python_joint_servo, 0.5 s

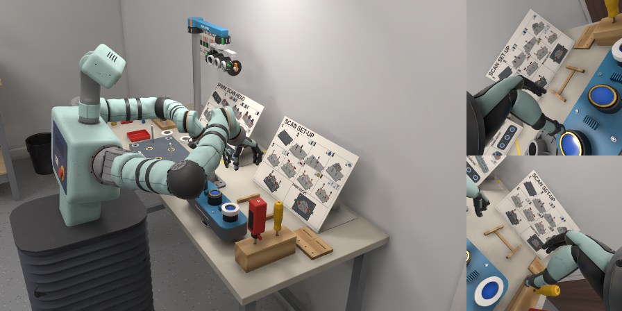R joints 79 100 -48 126 109 -82 71, 464 -300 1077, 0 0 -100, 100 9 0, 62, tips 13 2 105, 17 76 105, 3 76 106. L joints 94 19 -64 101 89 -119 120, 455 -110 984, 0 2 -100, -97 26 0, 70, tips 13 3 104, 17 -78 107, 4 -81 105. Torso joints 208. Base. Camera -199 -1359 1746, 45 77 -46, 87 -50 1
right.servo_j([1.373, 1.745, -0.845, 2.192, 1.908, -1.439, 1.241])
right.gripper.move(0.062)
right.move_thumb(0.013, 0.002, 0.105)
right.move_index(0.017, 0.076, 0.105)
right.move_middle(0.003, 0.076, 0.106)
left.servo_j([1.643, 0.326, -1.111, 1.770, 1.560, -2.070, 2.092])
left.gripper.move(0.070)
left.move_thumb(0.013, 0.003, 0.104)
left.move_index(0.017, -0.078, 0.107)
left.move_middle(0.004, -0.081, 0.105)
torso.move(0.208)
base.move(0.000, 0.000, 0.000)

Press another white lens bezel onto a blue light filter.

right.servo_j([1.375, 1.743, -0.845, 2.193, 1.908, -1.442, 1.245])
right.move_thumb(0.013, 0.001, 0.104)
right.move_middle(0.004, 0.076, 0.106)
left.servo_j([1.607, 0.387, -1.101, 1.826, 1.547, -2.051, 2.048])
left.gripper.move(0.076)
left.move_thumb(0.013, 0.006, 0.104)
left.move_index(0.018, -0.085, 0.105)
left.move_middle(0.004, -0.084, 0.105)
